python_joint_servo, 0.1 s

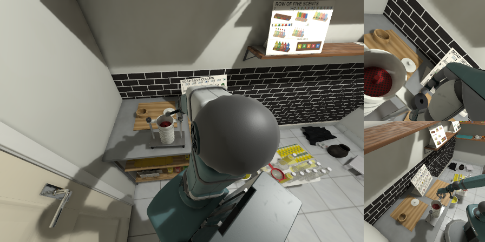R joints 32 -12 142 13 0, 389 -184 1066, 0 0 -100, 85 -52 0, 22, tips 15 21 125, 16 71 125, 6 45 69. Torso joints 649. Base. Head -39 49. Camera 1 123 1598, 51 -42 -75, -63 -77 0
arm.servo_j([0.551, -0.209, 2.475, 0.229, 0.000])
arm.gripper.move(0.022)
arm.move_thumb(0.015, 0.021, 0.125)
arm.move_index(0.016, 0.071, 0.125)
arm.move_middle(0.006, 0.045, 0.069)
torso.move(0.649)
base.move(0.000, 0.000, 0.000)
head.move(-0.688, 0.849)

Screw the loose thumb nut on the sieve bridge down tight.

arm.gripper.move(0.013)
arm.move_thumb(-0.004, 0.029, 0.125)
arm.move_index(0.033, 0.064, 0.125)
arm.move_middle(0.006, 0.045, 0.068)
